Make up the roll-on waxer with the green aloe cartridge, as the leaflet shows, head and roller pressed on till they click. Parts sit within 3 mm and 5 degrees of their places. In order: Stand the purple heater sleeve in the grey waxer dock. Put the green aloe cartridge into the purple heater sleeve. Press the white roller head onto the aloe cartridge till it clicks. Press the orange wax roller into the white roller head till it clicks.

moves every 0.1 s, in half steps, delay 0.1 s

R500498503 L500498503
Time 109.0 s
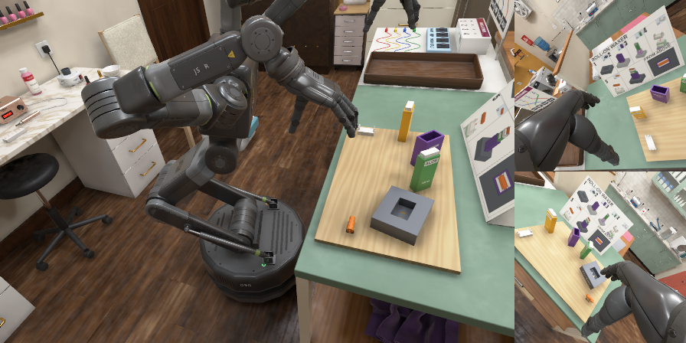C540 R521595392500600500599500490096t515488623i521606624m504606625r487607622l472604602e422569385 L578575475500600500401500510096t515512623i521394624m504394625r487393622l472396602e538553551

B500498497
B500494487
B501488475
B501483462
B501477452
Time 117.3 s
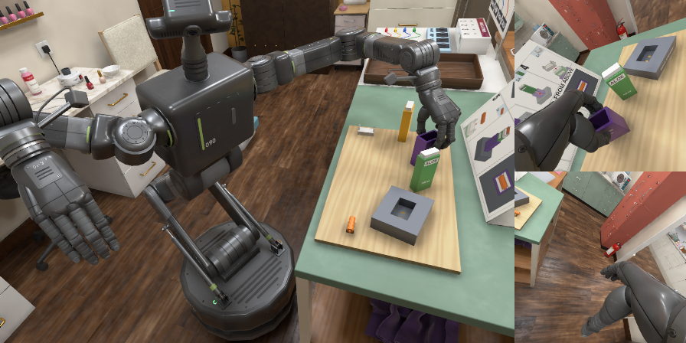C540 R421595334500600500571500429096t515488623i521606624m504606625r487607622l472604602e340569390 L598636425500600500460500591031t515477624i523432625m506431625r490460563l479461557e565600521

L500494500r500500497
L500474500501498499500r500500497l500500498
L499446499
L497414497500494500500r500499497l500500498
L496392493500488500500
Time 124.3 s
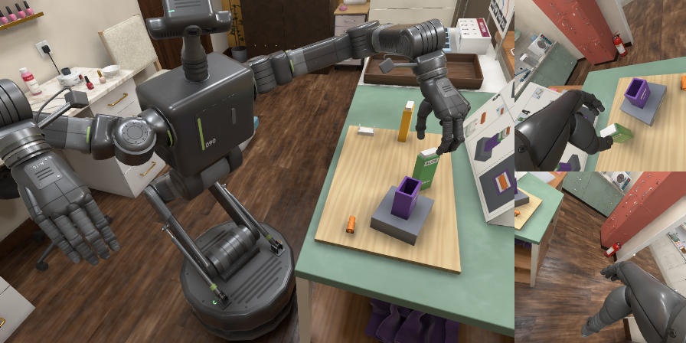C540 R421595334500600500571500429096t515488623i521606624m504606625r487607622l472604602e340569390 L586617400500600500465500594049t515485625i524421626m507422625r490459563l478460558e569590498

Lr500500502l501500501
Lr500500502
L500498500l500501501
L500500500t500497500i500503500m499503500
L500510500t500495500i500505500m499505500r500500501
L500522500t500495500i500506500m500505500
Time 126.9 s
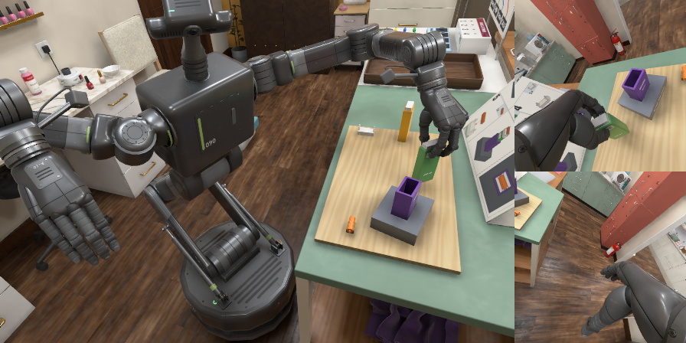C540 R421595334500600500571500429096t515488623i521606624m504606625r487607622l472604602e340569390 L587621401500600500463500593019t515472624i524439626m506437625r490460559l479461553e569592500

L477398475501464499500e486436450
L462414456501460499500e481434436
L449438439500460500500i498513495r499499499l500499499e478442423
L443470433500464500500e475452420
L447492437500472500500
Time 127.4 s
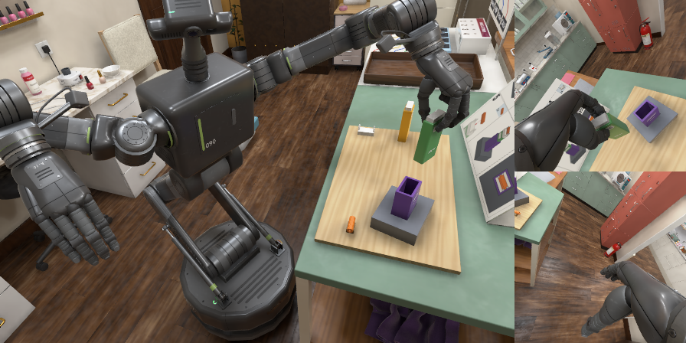C540 R421595334500600500571500429096t515488623i521606624m504606625r487607622l472604602e340569390 L579599392500600500435500576019t515472624i524439626m506437625r490459557l479460552e566577485

L454506447500478500500r500498499l500499500
L463508458499484499500
L476514471500490500500
L485516481
L493510493
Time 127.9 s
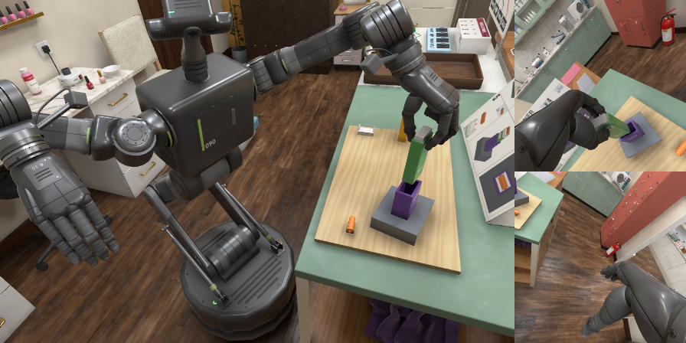C540 R421595334500600500571500429096t515488623i521606624m504606625r487607622l472604602e340569390 L568600377500600501422500562019t515472624i525439626m506437625r490457556l478458551e561572468

L497502500
hold
hold
L500498503497496500500
L501502504496490498500
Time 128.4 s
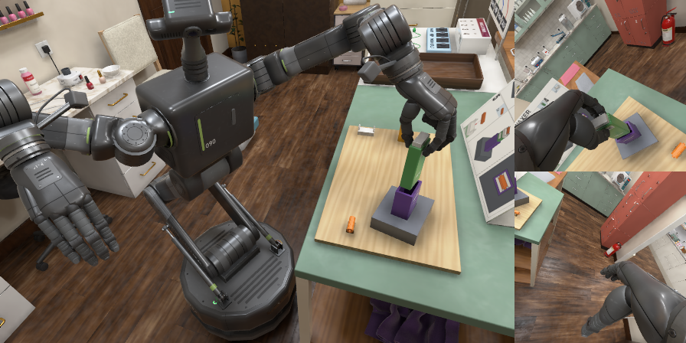C540 R421595334500600500571500429096t515488623i521606624m504606625r487607622l472604602e340569390 L567601377500600500421500561019t515472624i525439626m506437625r490457556l478458551e561572468

L501504504497488500500
L501504504
L500504503
L501506504
L501506501
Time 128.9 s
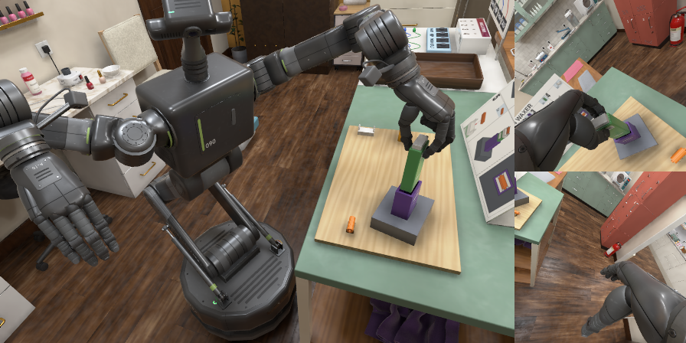C540 R421595334500600500571500429096t515488623i521606624m504606625r487607622l472604602e340569390 L567603377500600499418501557019t515472624i525439626m506437625r490457556l478458551e561572468

L501508501
L500508503
L501506504
L501504504
hold
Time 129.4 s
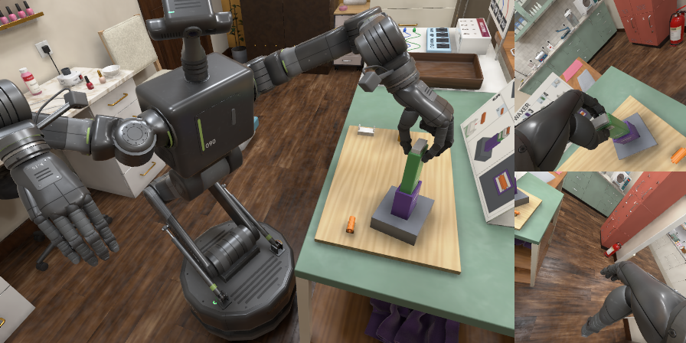C540 R421595334500600500571500429096t515488623i521606624m504606625r487607622l472604602e340569390 L567605377500600499418501557019t515472624i525439626m506437625r490457556l478458551e562574468

hold
hold
L501510501
L501522501e503504503
L500538503
L501544504
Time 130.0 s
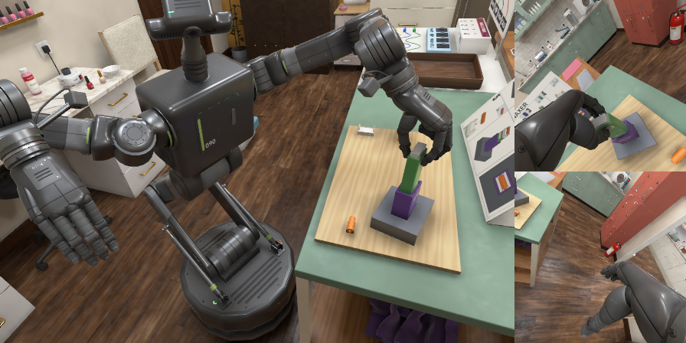C540 R421595334500600500571500429096t515488623i521606624m504606625r487607622l472604602e340569390 L567608377500600499418501557019t515472624i525439626m506437625r490457556l478458551e562575469

L501550504500498500500
L501548501
L500538500
L500528503
L500518503
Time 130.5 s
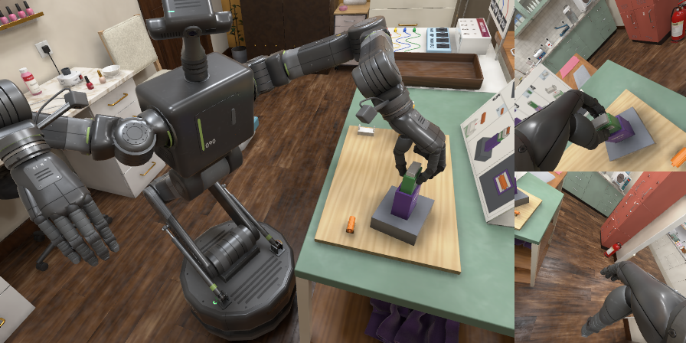C540 R421595334500600500571500429096t515488623i521606624m504606625r487607622l472604602e340569390 L567621377500600499417501556019t515472624i525439626m506437625r490457556l478458551e564580469

L500512503
hold
Lt504477493i497513495
hold
hold
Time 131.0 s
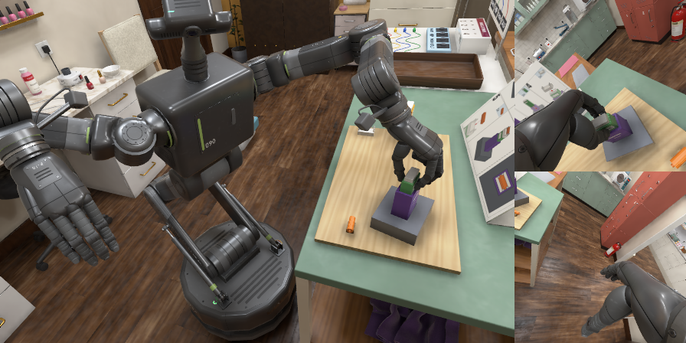C540 R421595334500600500571500429096t515488623i521606624m504606625r487607622l472604602e340569390 L567624377500600499417501556019t515472624i524439626m506437625r490457556l478458551e565582469

Lt502488497i499507498m500505498
L503498503t500499500i501500500m500500501
L501496501t500501500i500499500m500499500
L501490501t500501500i500498500m500498500
L500470503t500501499i500498499m500498499e494482500
L501448510500502500500t500502500i500497500m500497500e493472510
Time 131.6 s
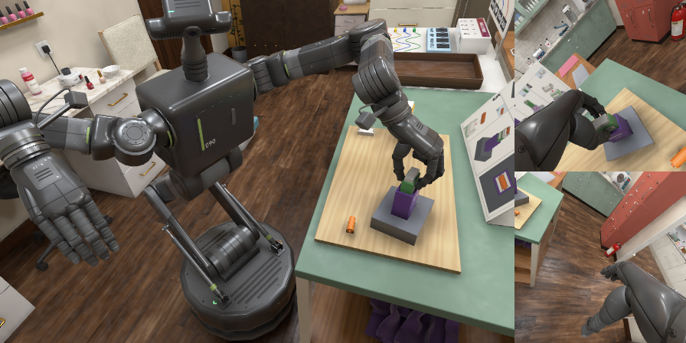C540 R421595334500600500571500429096t515488623i521606624m504606625r487607622l472604602e340569390 L567622377500600499417501556023t515474625i524437626m506435625r490457556l478458551e565581469

L501436534500512500500t500508500i500490500m500492500r500502504l501502502
L503442565500524500500t500512500i499486500m500487500r500501503l501502503
L505468596500536500500t500508500m500490500r500502507l501502506
L505506618500544500500r500500504
L506530625500550500500r500500504
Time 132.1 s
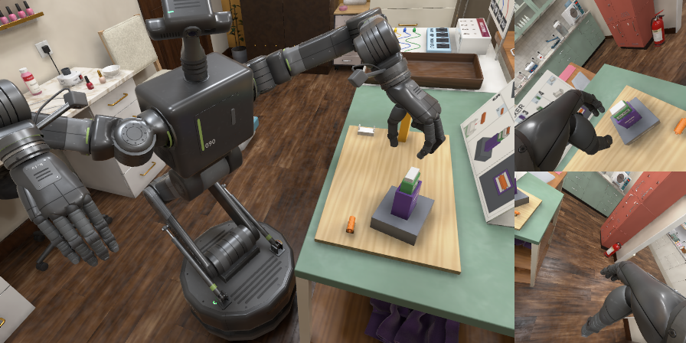C540 R421595334500600500571500429096t515488623i521606624m504606625r487607622l472604602e340569390 L567611392501600499430501572047t514484625i524423625m506423625r490459561l479461555e566578483

L505536621501554501500r500500502l500500502e499552643
L505540618501556501500r500500502l500500502
L505538618501558501500
L507540619501558501500r500501501
L505540621501560501500r500501501l500500501
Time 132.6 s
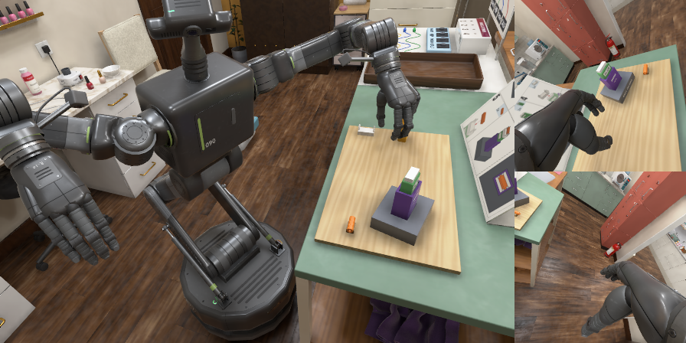C540 R421595334500600500571500429096t515488623i521606624m504606625r487607622l472604602e340569390 L568621424500600499474501597048t515485625i524422625m506423625r490458564l479461559e565593520

L507540619503558500500
L507540619503556500500r500501501
L505538612501550501500
L506536604501542501500
L505538585503534500500
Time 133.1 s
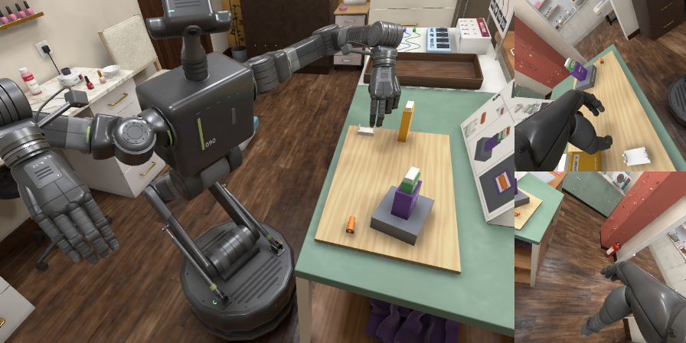C540 R421595334500600500571500429096t515488623i521606624m504606625r487607622l472604602e340569390 L569631455500600499522501597048t515485625i524422625m506423625r490460566l478461560e550604545

L504542570503526500500
L502542544501516501500
L503540524501510501500
L502524509
Le500506503
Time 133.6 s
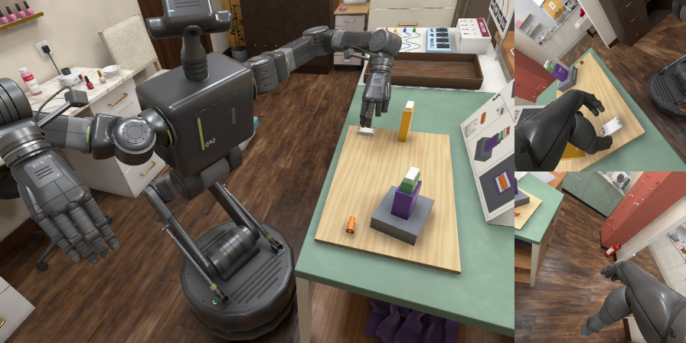C540 R421595334500600500571500429096t515488623i521606624m504606625r487607622l472604602e340569390 L570642469500600500539500592048t515485625i524422625m506423625r490460566l478461560e542606553

hold
hold
L500510497t500497500i500503500m500503500
L500522497t500494500i500505500m500505500
L502530496i500505500m500505500
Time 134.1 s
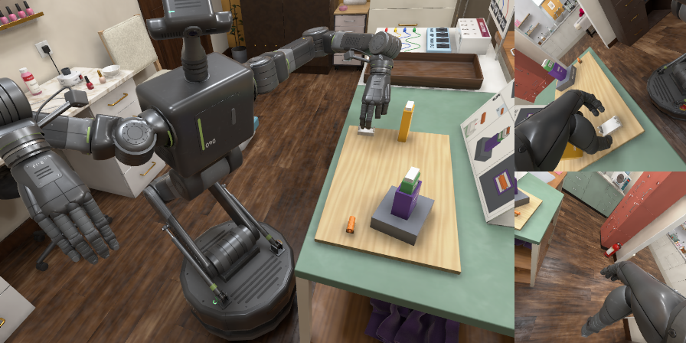C540 R421595334500600500571500429096t515488623i521606624m504606625r487607622l472604602e340569390 L569644469500600500539500592045t515483625i524423625m506424625r490460566l478461560e542607553

L502532496t500495500i500505500m500505500
L500532497t500495500i500505500m500505500
L500522497500498500500t500495500i500505500m500505500
L500512497t500495500i500505500m500505500
Lt500495500i500505500m500505500
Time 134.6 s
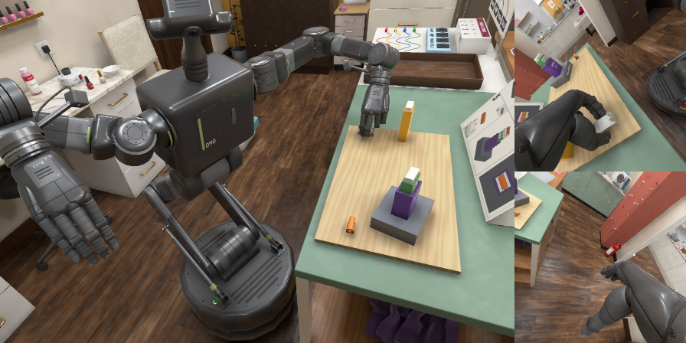C540 R421595334500600500571500429096t515488623i521606624m504606625r487607622l472604602e340569390 L570651468500600500539500592027t515475625i524432625m506433625r490460566l478461560e541607554

Lt500495500i500505500m500505500
Lt500499500i500505500m500502500
Lt501492498i500503499m500503499
Lt502477492i499510496m499510495r500499498l501500498
Lt504463484i498516494m499516492r500500497
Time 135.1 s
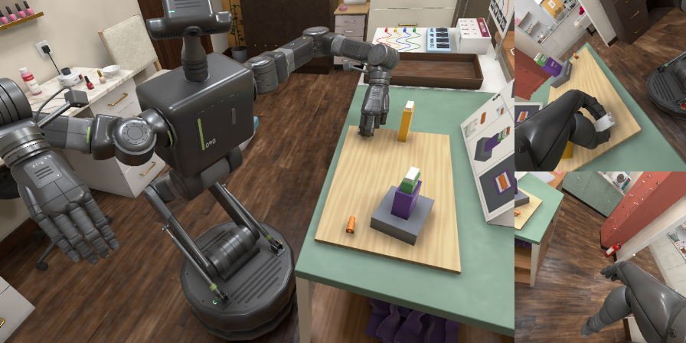C540 R421595334500600500571500429096t515488623i521606624m504606625r487607622l472604602e340569390 L569651468500600500539500592023t515473625i524436626m506435626r490460566l478461560e541607554

Lt505462482i497519493m499518491l501500497
Lt505462483r500500497
Lm499519491r500500497l501500497
Lt504463483i497520493r500500497
Lr500500497l500500498
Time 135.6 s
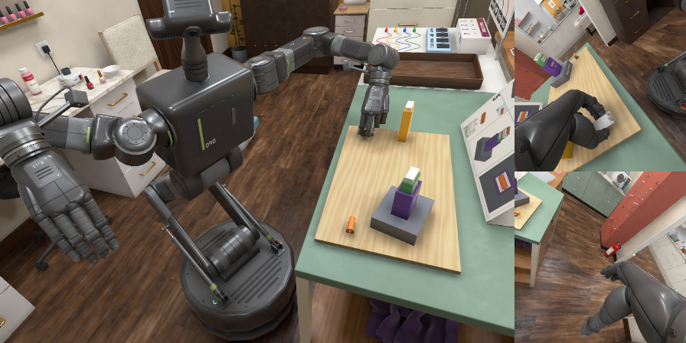C540 R421595334500600500571500429096t515488623i521606624m504606625r487607622l472604602e340569390 L569651468500600500539500592020t515470624i524436625m506436625r490460561l479461556e541607554

Lr500500497l500500498
L502498496
Lr500499498l500499498
hold
hold
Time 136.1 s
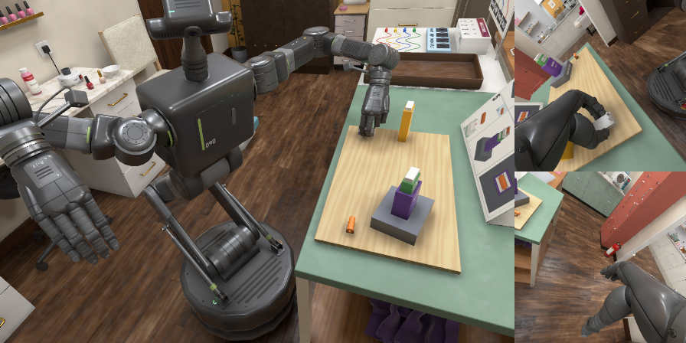C540 R421595334500600500571500429096t515488623i521606624m504606625r487607622l472604602e340569390 L570651468500600500539500592020t515471624i524436625m506436625r491460558l479460553e541607553

L499480487500498500500r499499499l500499499
L498460472500494500500
L498450442500484500500
L499452414501472499500r500499499l500499499
L499450395501462499500
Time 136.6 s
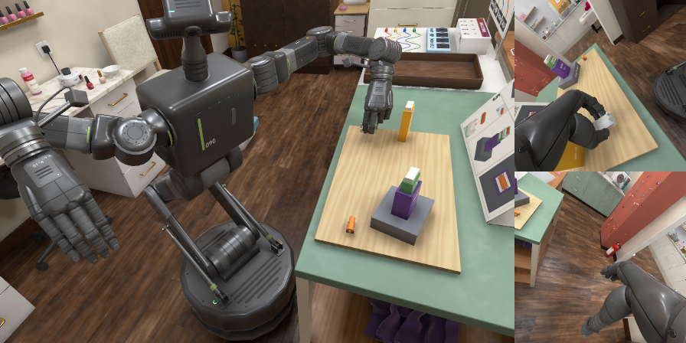C540 R421595334500600500571500429096t515488623i521606624m504606625r487607622l472604602e340569390 L569643459500600500531500595020t515471624i524436625m506436625r490459557l478459551e545606550

L496446389500456500500
L495446388497452500500e555470427
L495444385497448500500e553460419
L495444388500446500500
L496446389500444500500
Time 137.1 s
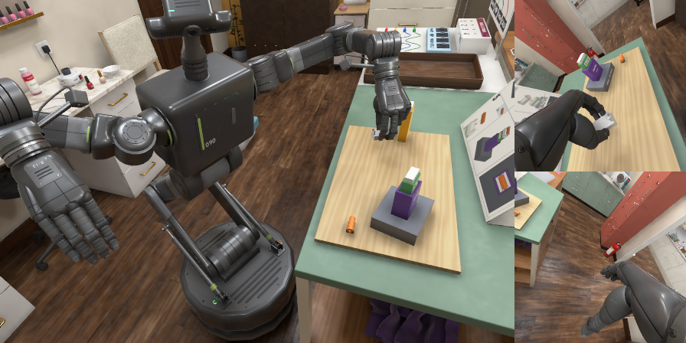C540 R421595334500600500571500429096t515488623i521606624m504606625r487607622l472604602e340569390 L569629430500600500489500599020t514471624i524436625m506436625r490458556l478458551e559599532

L496446389499444499500
L496446389499444499500
L496446389499446501500
L494446391499450501500e495434371
L496452398499458499500e484440379
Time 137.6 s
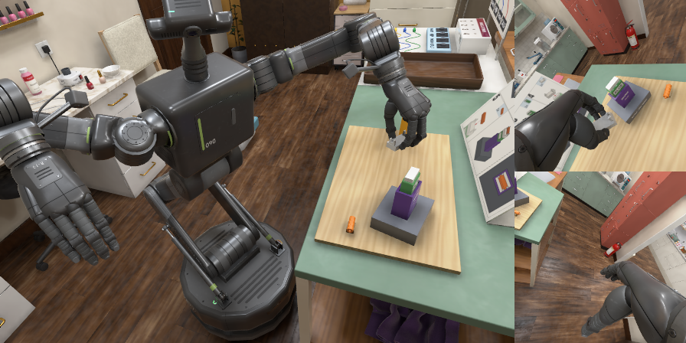C540 R421595334500600500571500429096t515488623i521606624m504606625r487607622l472604602e340569390 L568613397499600500439499579020t514471624i524436625m506436625r490458556l478458551e568581493

L496456411499466499500
L496472425500472500500
L498482436499480499500
L500504459499488499500
L499518479
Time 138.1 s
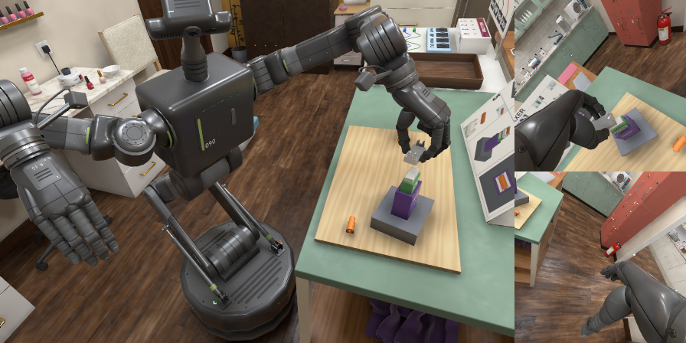C540 R421595333500600500571500429096t515488623i521606624m504606625r487607622l472604602e340569390 L567607378500600500423500564020t514471624i524436625m506436625r490458556l478458551e563574472

L502516493
hold
hold
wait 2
Lt506463483i497520492r500499500
L500498506
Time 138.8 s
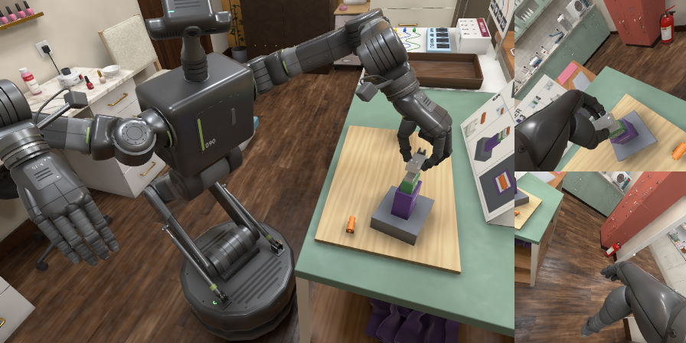C540 R421595334500600500571500429096t515488623i521606624m504606625r487607622l472604602e340569390 L567610376501600500422500563020t514471624i524436625m506436625r490458556l478458551e562575469

hold
L500496506
hold
hold
L500508503499496501500
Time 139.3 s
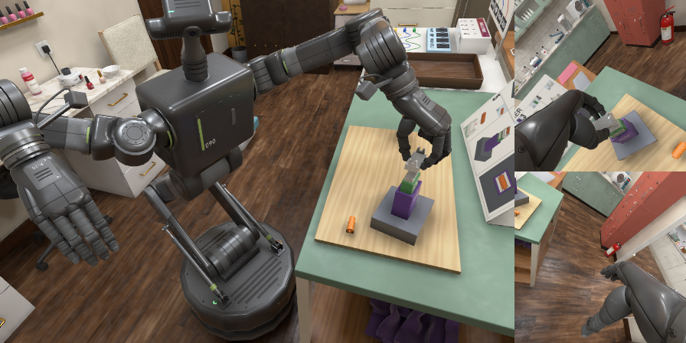C540 R421595334500600500571500429096t515488623i521606624m504606625r487607622l472604602e340569390 L567609377501600500422500563020t515471624i525436625m506436625r490457556l478458551e563575470

L500518503498496504500
L501522504
L503520503
L501516501
L500514503
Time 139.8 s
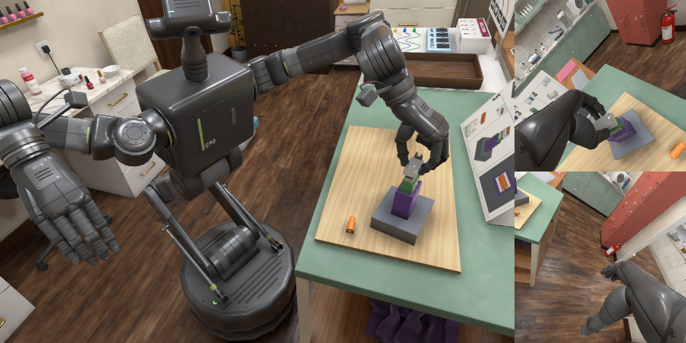C540 R421595334500600500571500429096t515488623i521606624m504606625r487607622l472604602e340569390 L567614377499600499421499561020t515471624i525436625m506436625r490457556l478458551e564577470

L500512503499498499500
L501514504
L500518503
L501524501501500501500e501504501
L500528503
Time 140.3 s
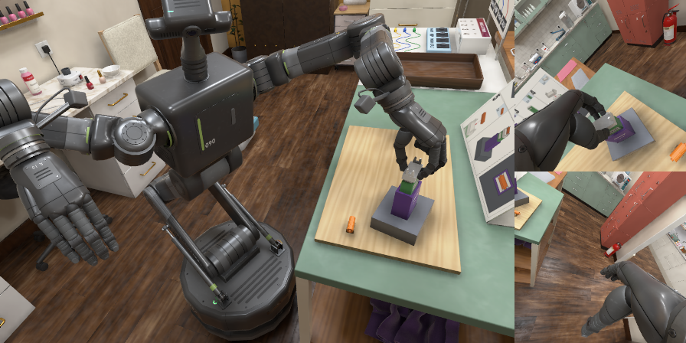C540 R421595334500600500571500429096t515488623i521606624m504606625r487607622l472604602e340569390 L567617377500600498421501561020t515471624i525436625m506436625r490457556l478458551e564579470

L500532503i496520492m499517492
L500538503t505462482i496518493m499518492
L503536503
L501538504
L501538504
